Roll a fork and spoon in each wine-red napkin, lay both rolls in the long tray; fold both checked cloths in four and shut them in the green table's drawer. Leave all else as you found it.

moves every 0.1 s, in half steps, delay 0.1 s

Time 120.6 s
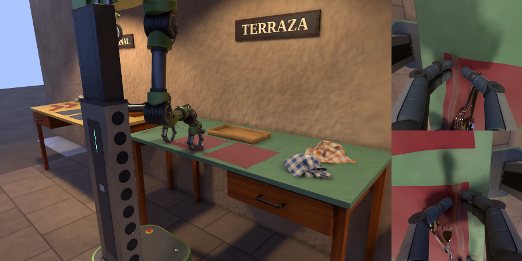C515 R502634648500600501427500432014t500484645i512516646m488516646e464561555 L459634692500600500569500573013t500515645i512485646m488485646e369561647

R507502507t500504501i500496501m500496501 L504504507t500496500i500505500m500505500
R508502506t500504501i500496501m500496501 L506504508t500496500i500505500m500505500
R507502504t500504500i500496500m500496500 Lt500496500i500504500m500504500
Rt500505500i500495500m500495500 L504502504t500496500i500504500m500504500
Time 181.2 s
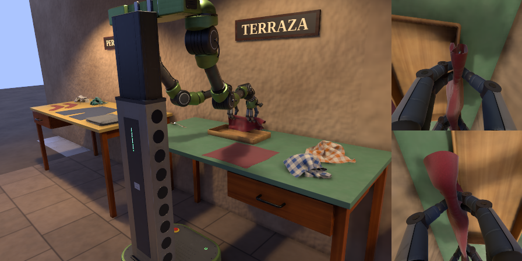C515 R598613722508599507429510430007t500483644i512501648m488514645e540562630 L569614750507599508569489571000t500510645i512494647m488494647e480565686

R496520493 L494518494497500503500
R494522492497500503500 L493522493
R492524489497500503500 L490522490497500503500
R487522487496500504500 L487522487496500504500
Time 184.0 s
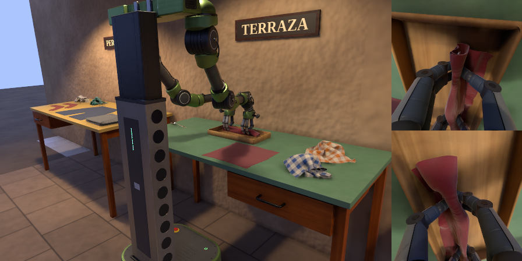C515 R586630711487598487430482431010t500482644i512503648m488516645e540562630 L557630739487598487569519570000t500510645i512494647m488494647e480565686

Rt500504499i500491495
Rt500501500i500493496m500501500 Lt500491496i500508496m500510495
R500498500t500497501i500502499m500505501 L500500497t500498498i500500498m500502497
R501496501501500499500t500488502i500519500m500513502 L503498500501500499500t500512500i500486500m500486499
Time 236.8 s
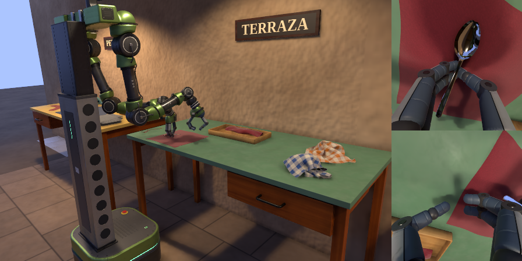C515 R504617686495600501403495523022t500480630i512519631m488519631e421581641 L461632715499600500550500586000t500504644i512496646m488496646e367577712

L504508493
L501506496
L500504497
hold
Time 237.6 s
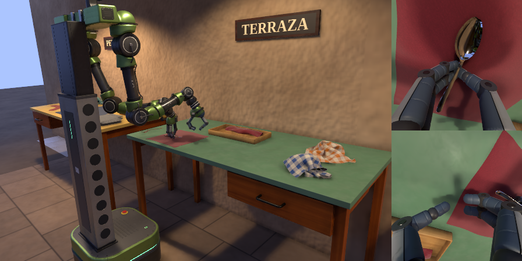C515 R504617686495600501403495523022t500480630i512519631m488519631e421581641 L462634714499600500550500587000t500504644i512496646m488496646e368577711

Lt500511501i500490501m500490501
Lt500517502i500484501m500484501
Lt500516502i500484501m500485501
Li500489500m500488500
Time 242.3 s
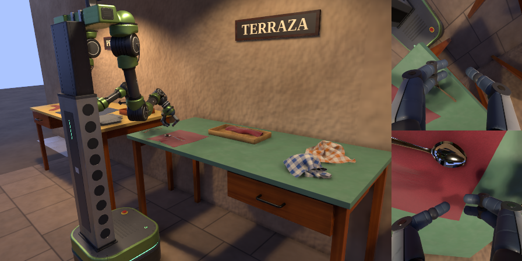C515 R456623741505599512407500537022t500480630i512519631m488519631e420579657 L379612780500600499493501600034t500526646i512475647m488475646e325579700

R412512579500524506500 L427498549501482501500
R410514577499528507500 L441498540501486501500
R407516574496534510500 L456498530
R406520573494538511500 L468498524
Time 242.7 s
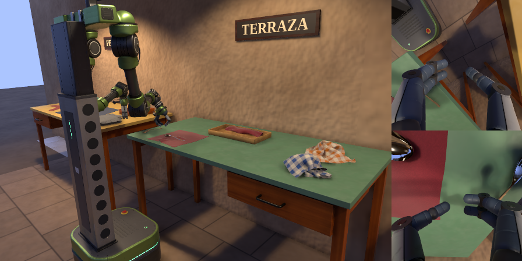C515 R441626755504599513413497549022t500480630i512519631m488519631e418575670 L366612789500600499482501598034t500526646i512475647m488475646e330579699

R410518566493538510500 L476498519
R419516560493536510500 L480498517
R434512547494530509500 L485500513
R451510536496522507500 L489498509
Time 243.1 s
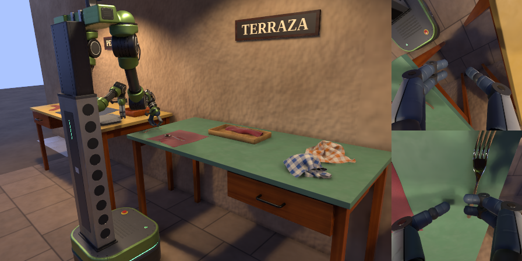C515 R427629766501600508425495566022t500480630i512519631m488519631e415567687 L361612793500600499480501598034t500526646i512475647m488475646e332580700

R468506522497514506500 L493498501
hold
hold
L500498497
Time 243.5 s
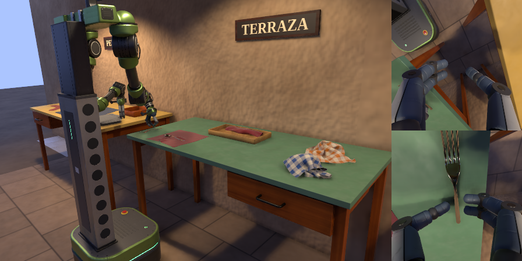C515 R420631771499600506432495573022t500480630i512519631m488519631e413561695 L360612794500600500480500598034t500526646i512475647m488475646e333580700

hold
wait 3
R504498496 L501498496
L503498494
hold
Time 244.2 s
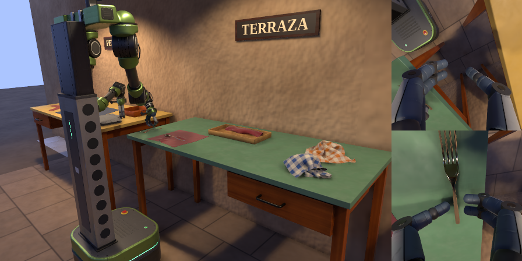C515 R420631771498600506432494573022t500480630i512519631m488519631e413561695 L360612794500600500480500598034t500526646i512475647m488475646e333580700

hold
hold
hold
R500506497499500499500
R500512497496502499500
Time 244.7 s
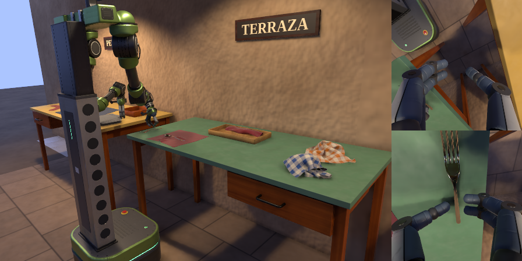C515 R420631771498600506432494573022t500480630i512519631m488519631e413561695 L360612794500600500480500598034t500526646i512475647m488475646e332580700

R499522499493502499500
R500528500493502499500
R500530500493500499500
R500526497
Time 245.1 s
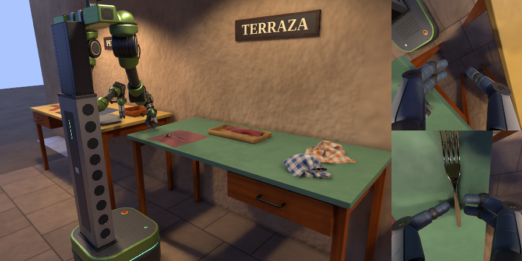C515 R420634771499600503433497574022t500480630i512519631m488519631e413559698 L360612794500600500480500598034t500526646i512475647m488475646e332580700

R500520497496500499500
R499514496
hold
hold
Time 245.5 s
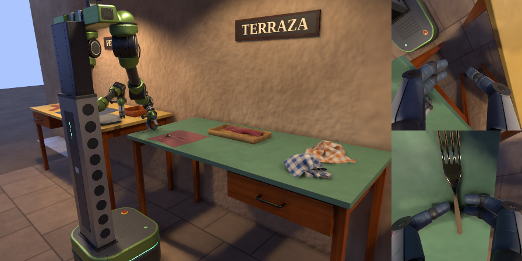C515 R420638771500600500433500574022t500480629i512519631m488519631e413555702 L360612794500600500480500598034t500526646i512475647m488475646e332580700

hold
R500502497
Rt500499501
hold
Rt500504501i500495500m500495500
hold
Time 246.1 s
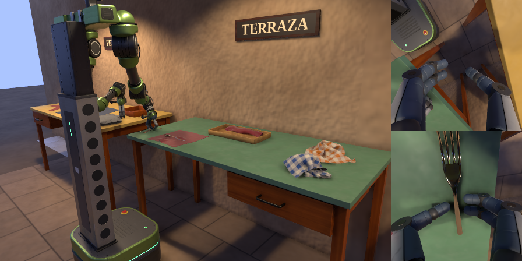C515 R420638771500600500433500574022t500480629i512519631m488519631e412555702 L360612794500600500480500598034t500526646i512475647m488475646e332580700

Rt500504501i500495500m500495500
Rt500504501i500495500m500495500
Rt500504501i500495500m500495500
Rt500505501i500495500m500495500
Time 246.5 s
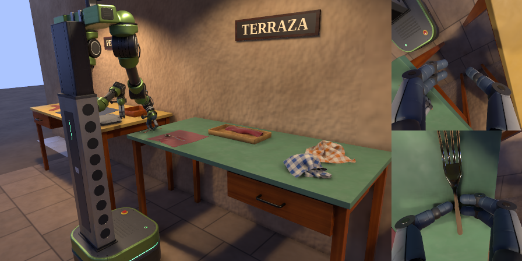C515 R420638771500600500433500574010t500485629i512513631m488512631e413555702 L360612794500600500480500598034t500526646i512475647m488475646e332580700

Rt500505501i500495500m500495500
Rt500499500i500495500m500499500
Rt500501499i500499499m500498499
Rt500503498i500498498m500497498
Rt500506497i500497497m500496497
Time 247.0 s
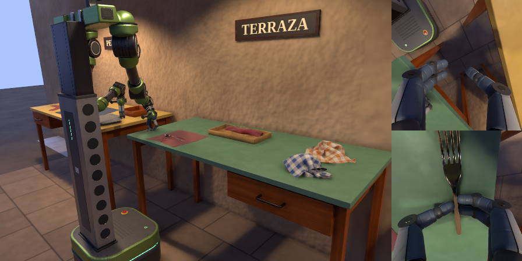C515 R420638771500600500433500574005t500488629i512509631m488510631e413555702 L360612794500600500480500598034t500526646i512475647m488475646e332580700

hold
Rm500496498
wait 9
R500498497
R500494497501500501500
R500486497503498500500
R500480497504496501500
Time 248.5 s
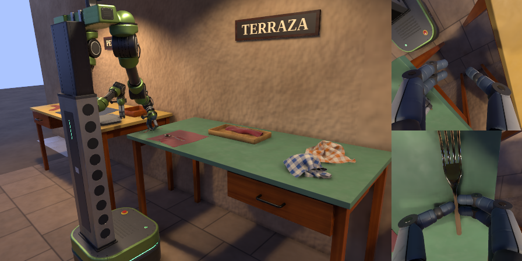C515 R420638771500600500433500574003t500489628i512509630m488509631e413555702 L360612794500600500480500598034t500526646i512475647m488475646e332580700

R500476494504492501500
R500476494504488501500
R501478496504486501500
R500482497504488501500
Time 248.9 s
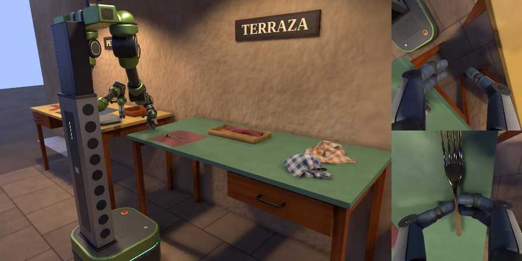C515 R420635771499600502430498572003t500489628i512509630m488509631e413558698 L360612794500600500480500598034t500526646i512475647m488475646e332580700

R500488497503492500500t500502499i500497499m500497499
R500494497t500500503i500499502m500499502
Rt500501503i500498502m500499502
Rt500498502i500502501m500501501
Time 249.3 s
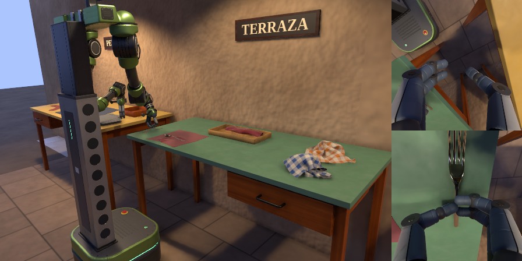C515 R420633771499600504426497568000t500493627i512505629m488505629e413561696 L360612794500600500480500598034t500526646i512475647m488475646e332580700

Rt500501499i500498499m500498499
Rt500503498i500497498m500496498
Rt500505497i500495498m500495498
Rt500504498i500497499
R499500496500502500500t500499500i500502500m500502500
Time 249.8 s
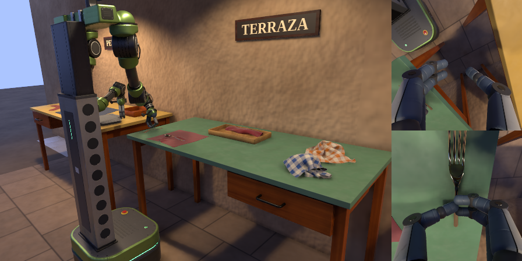C515 R420633771499600504426497567000t500495628i512503629m488503630e413561696 L360612794500600500480500598034t500526646i512475647m488475646e332580700

R497500494500504500500t500491501i500510501m500510501
R493502493500508500500t500486502i500512501m500512500
R491502492500510500500t500487502i500513501m500514501
R490504490500514500500
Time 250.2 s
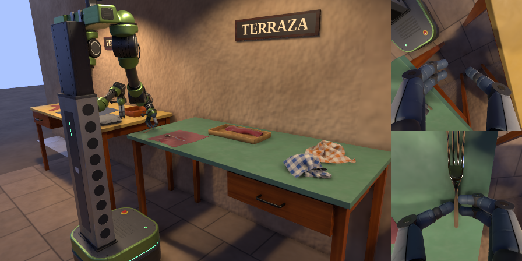C515 R420633770499600504428497569010t500485629i512513630m488512630e413561696 L360612794500600500480500598034t500526646i512475647m488475646e332580700

R490504490500514500500t500497500
R491504492500512500500m500502500
R496502493500508500500
R497500494
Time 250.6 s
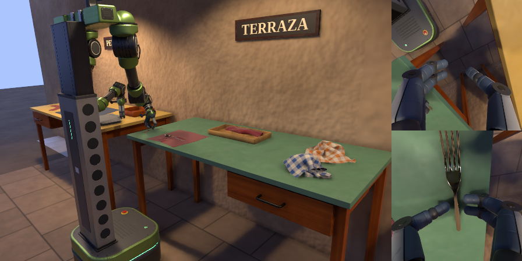C515 R418634769499600504433497574022t500480630i512519631m488519631e412561696 L360612794500600500480500598034t500526646i512475647m488475646e332580700

hold
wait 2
R500502497
R500504497497500500500
R500510497
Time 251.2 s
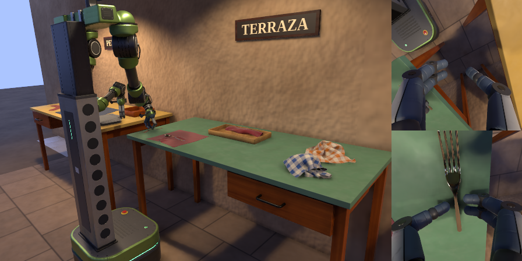C515 R418634769499600503434497575022t500480630i512519631m488519631e412561696 L360612794500600500480500598034t500526646i512475647m488475646e332580700

R500514497
R500516497497500500500
R500518497496500499500
R501514499
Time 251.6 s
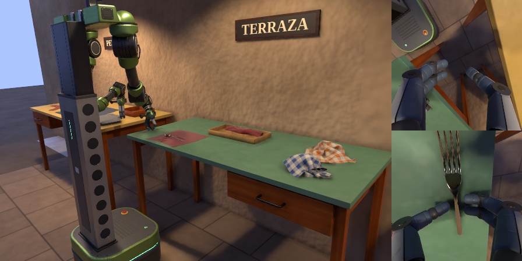C515 R418636769499600502434498575022t500480630i512519631m488519631e412559697 L360612794500600500480500598034t500526646i512475647m488475646e332580700

R500510500
hold
hold
hold
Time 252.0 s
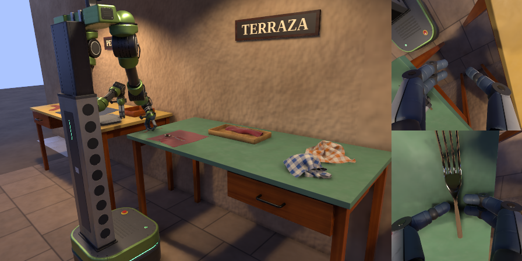C515 R418638769500600500434500575022t500480629i512519631m488519631e412557700 L360612794500600500480500598034t500526646i512475647m488475646e332580700

hold
Rt500504501i500495500m500495500
hold
Rt500504501i500495500m500495500
Rt500504501i500495500m500495500
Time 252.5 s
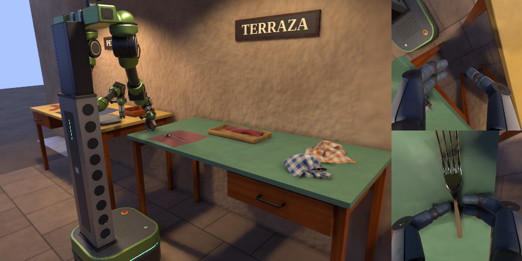C515 R418638769500600500434500575016t500483629i512516631m488516631e412557700 L360612794500600500480500598034t500526646i512475647m488475646e332580700

Rt500504501i500495500m500495500
Rt500504501i500495500m500495500
Rt500504501i500495500m500495500
Rt500502501i500495500m500497500
